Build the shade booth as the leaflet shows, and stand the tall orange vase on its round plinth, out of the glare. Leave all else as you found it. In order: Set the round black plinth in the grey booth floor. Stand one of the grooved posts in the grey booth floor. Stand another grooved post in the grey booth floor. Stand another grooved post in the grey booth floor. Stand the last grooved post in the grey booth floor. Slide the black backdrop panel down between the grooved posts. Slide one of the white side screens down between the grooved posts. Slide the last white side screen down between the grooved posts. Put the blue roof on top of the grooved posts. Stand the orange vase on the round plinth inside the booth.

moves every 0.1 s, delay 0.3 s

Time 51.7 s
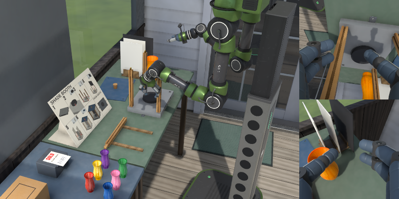C533 R539749812441546566573496568032t500475646i512523646m488523647e638747724 L504783689517594529406507533046t500532645i512469646m488469647e585747627

L448528492475500509500
L451528490475501509500
L454529488475501509500
L458532487476502509500
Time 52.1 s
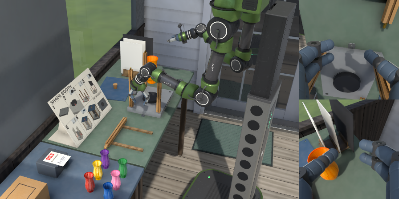C533 R539749812441546566573496568032t500475646i512523646m488523647e638747724 L487794686508600504405506531046t500532645i512469646m488469647e573746634

L463534488478502509500
L473534490482502507500
L483530493487501506500
L492521496492501504500
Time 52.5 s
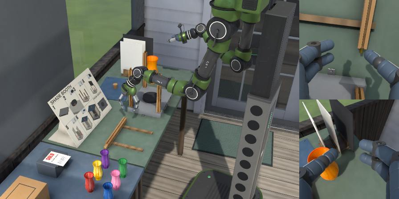C533 R539749812441547566573496568032t500475646i512523646m488523647e638747724 L472803682499597477405506530046t500532645i512469646m488469647e561743643

hold
hold
hold
hold
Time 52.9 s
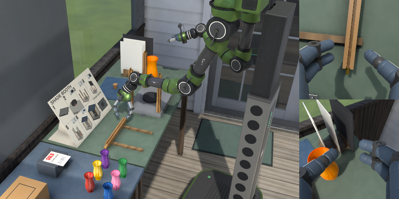C533 R539749812441547566573496568032t500475646i512523646m488523647e638747724 L464813679493592461405505530046t500532645i512469646m488469647e554740648

hold
L501507499t500496500i500505500m500505500
L501515499
L501522499t500496500m500505500
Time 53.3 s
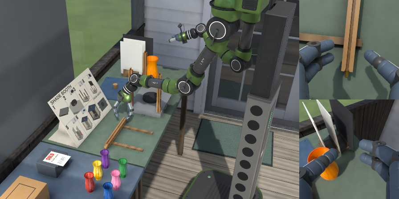C533 R539749812441546566573496568032t500475646i512523646m488523647e638747724 L464814679492591460405505531046t500532645i512469646m488469647e554740649

L501524499t500496500i500505500m500505500
L501521499t500496500i500504500m500505500
L501515499t500496500i500504500m500505500
L501508500t500496500i500504500m500505500
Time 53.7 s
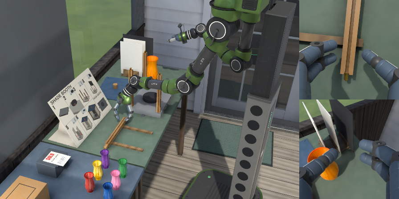C533 R539749812441546566573496568032t500475646i512523646m488523647e638747724 L464819679492591459405505531037t500528645i512474646m488474647e553739649

Lt500496500i500504500m500505500
Lt500496500i500504500m500505500
L501500499t500496500i500504500m500505500
Lt500496500i500504500m500505500
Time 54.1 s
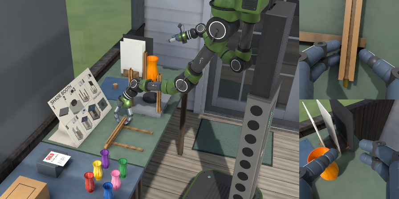C533 R539749812441546566573496568032t500475646i512523646m488523647e638747724 L464824679492591460405505531027t500523645i512479646m488480647e551738651

Lt500501500i500504500m500501499
Li500505500m500500499
Lt500495498i500503499m500505498
L501498499t500483494i500509496m500513496
L501488499t500475489i500516493m500519493
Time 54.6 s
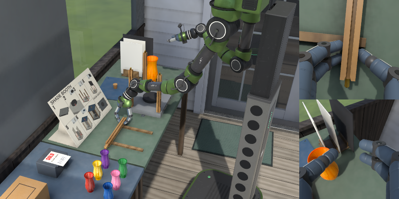C533 R539749812441546566573496568032t500475646i512523646m488523647e638747724 L464824679492591460405505531020t500521645i512484647m488484647e551738651

L502476500502500499500t500474488i500518492m500520492
L508463505506499498500t500476489m500521491
L517454510512498497500
L529449517517498496500
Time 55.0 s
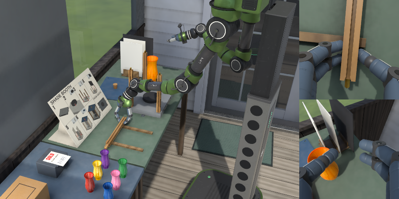C533 R539749812441547566573496568032t500475646i512523646m488523647e638747724 L464823679492591460405505531016t500518644i512485646m488485646e551738651

L537447523520498495500
L542447528522498494500
L543447530522498493500
L541447532523498492500
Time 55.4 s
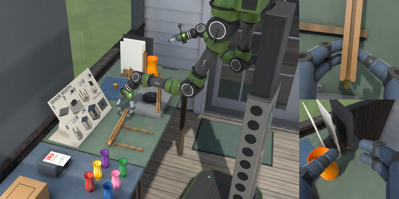C533 R539749812441546566573496568032t500475646i512523646m488523647e638747724 L468811682494595469405504530016t500517644i512485646m488485646e558742646

L539447532523498492500
L536445533523499492500
L533443534523499492500
L530442535523500492500
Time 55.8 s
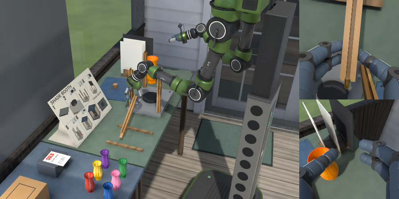C533 R539749812441546566573496568032t500475646i512523646m488523647e638747724 L482793693502600495404503528016t500517644i512485646m488485646e567745640

L528443537522500492500
L528446540522501492500
L530449543522501493500
L533456546523502492500
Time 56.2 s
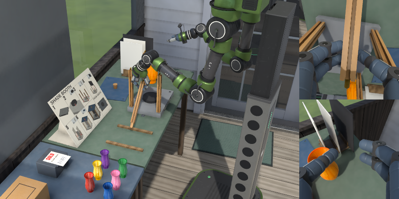C533 R539749812441546566573496568032t500475646i512523646m488523647e638747724 L492776704509598520404503528016t500517644i512485646m488485646e570745638

L537462549523502492500
L540469551523502492500
L543475552522502492500
L545480553522502493500
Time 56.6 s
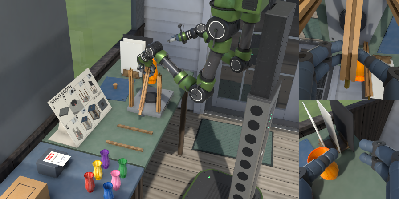C533 R539749812441546566573496568032t500475646i512523646m488523647e638747724 L501760719517589542405504530016t500517644i512485646m488485646e570745639

L547485553522502493500
L548490553522501493500
L548495553522501492500
L547501551522501492500
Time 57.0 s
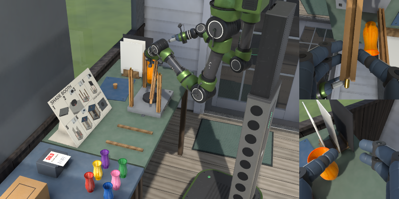C533 R539749812441546566573496568032t500475646i512523646m488523647e638747724 L514752736525575561406504533016t500517644i512485646m488485646e572746640

L544507548521502493500
L535513537518502494500
L525517525514501495500
L514514512509500497500
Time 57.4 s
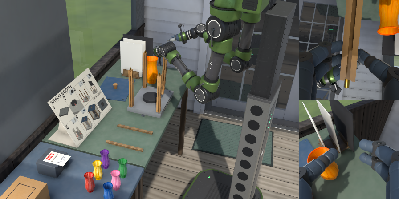C533 R539749812441546566573496568032t500475646i512523646m488523647e638747724 L529751753531557576407503535016t500517644i512485646m488485646e576746638

hold
Lt500478490i500519492m500522490
hold
hold
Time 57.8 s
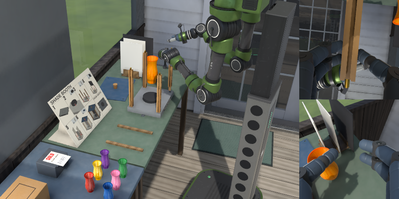C533 R539749812441547566573496568032t500475646i512523646m488523647e638747724 L537755762534544583407502537016t500517644i512485646m488485646e579746637

hold
L501502499501501500500
L502505499503501501500
L502508499
L502509499502501501500
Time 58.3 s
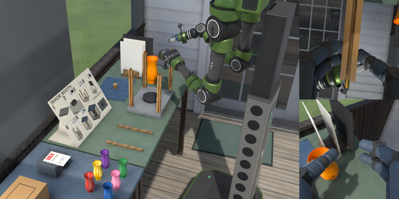C533 R539749812441546566573496568032t500475646i512523646m488523647e638747724 L537755762534543584407502537015t500518644i512485646m488485646e579747636

L502508499
L501507499
L501508499
L501510499
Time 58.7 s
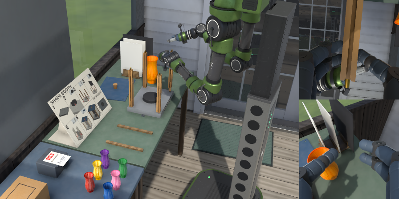C533 R539749812441546566573496568032t500475646i512523646m488523647e638747724 L537758762535541584407501538015t500518644i512485646m488485646e579747635

L501514499
L501517498
L501522498
L501525498
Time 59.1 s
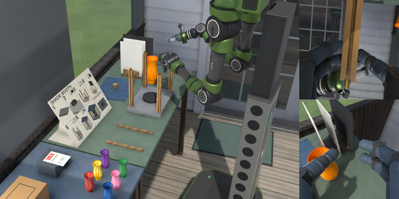C533 R539749812441546566573496568032t500475646i512523646m488523647e638747724 L538760762535541584408501538015t500518644i512485646m488485646e580747635

L501525498
L501523499
L502519499
L502513499
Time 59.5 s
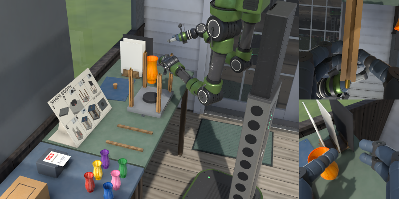C533 R539749812441546566573496568032t500475646i512523646m488523647e638747724 L538764762535540585408500538015t500518644i512485646m488486646e580747635

L502505498t500476489i500518492m500520492
L502499498
L502498498
hold
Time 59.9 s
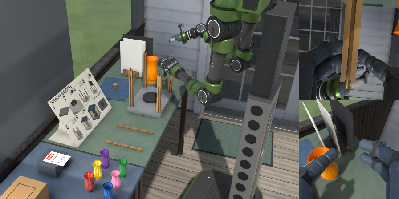C533 R539749812441546566573496568032t500475646i512523646m488523647e638747724 L537767762535540585408500538015t500518644i512485646m488486646e580747635

hold
hold
hold
L501499499
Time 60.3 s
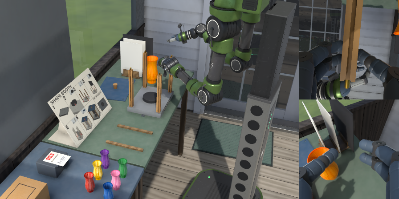C533 R539749813441547566573496568032t500475646i512523646m488523647e638747724 L538767762535541584408501538015t500517644i512485646m488485646e580747635

Lt500482492i500514494m500516493
Lt500494498i500505498m500506498
L500500499t500501500i500499500m500499500
L500501499t500502500i500498500m500498500
L500500498t500503500i500497500m500497500
L498493492t500504500i500496500m500496500
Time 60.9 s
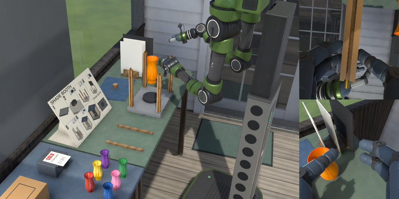C533 R539749812441546566573496568032t500475646i512523646m488523647e638747724 L538767762535541584408500538016t500518644i512484646m488485646e580747634

L493484485t500509501i500491500m500490500
L483477477498499499500t500506501
L472476472496498499500m500494500
L458483469493495499500
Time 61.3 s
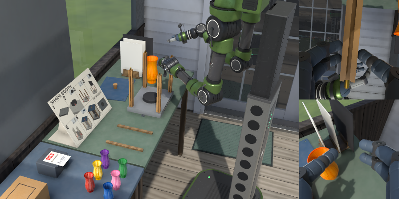C533 R539749812441546566573496568032t500475646i512523646m488523647e638747724 L538767761535541584408501538023t500522644i512481646m488482647e580747634

L448494467492493498500t500501500
L443505464492491498500
L443513460493489497500
L448517454494487497500
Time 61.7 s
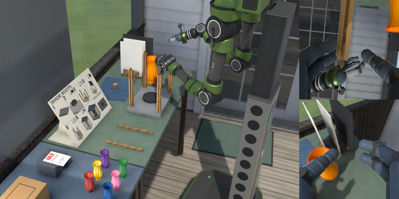C533 R539749812441546566573496568032t500475646i512523646m488523647e638747724 L530760754534544583407503536037t500527645i512474646m488473647e580747633

L453519448495485497500
L459521443496483497500
L462521440497483497500
L466522439498482497500
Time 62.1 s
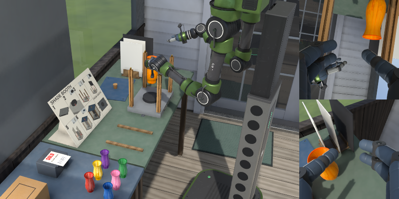C533 R539749812441547566573496568032t500475646i512523646m488523647e638747724 L514762744528549583404507528038t500528645i512473646m488473647e578747633

L467521438498482497500
L469521437498482497500
L470520436499482497500
L470520436499482497500
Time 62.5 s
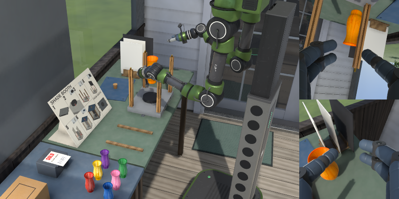C533 R539749812441546566573496568032t500475646i512523646m488523647e638747724 L501769727515551584401512510038t500528645i512473646m488473647e582747629

L470521436499483498500
L469521437499483498500
L467521438499483498500
L464520440499484497500
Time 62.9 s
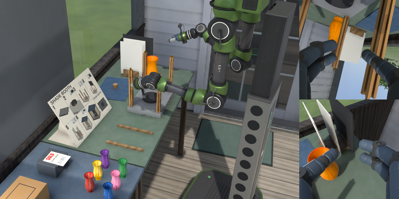C533 R539749812441546566573496568032t500475646i512523646m488523647e638747724 L489776705499552585402516489038t500528645i512473646m488473647e587747626

L461520442499484498500
L458520444499485498500
L455520447499486498500
L454519451498487498500
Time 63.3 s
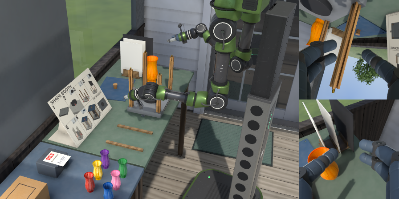C533 R539749812441546566573496568032t500475646i512523646m488523647e638747724 L479783686485553583406518472038t500528645i512473646m488473647e588747627

L454516456498489498500
L460513464498491499500
L469510473499493499500
L481506484
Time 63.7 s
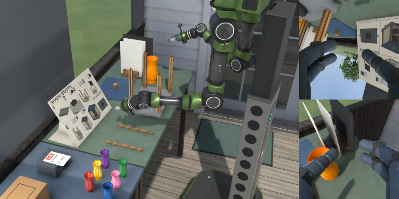C533 R539749812441546566573496568032t500475646i512523646m488523647e638747724 L467789671475554581411520459038t500528645i512473646m488473647e581747628

hold
hold
hold
hold
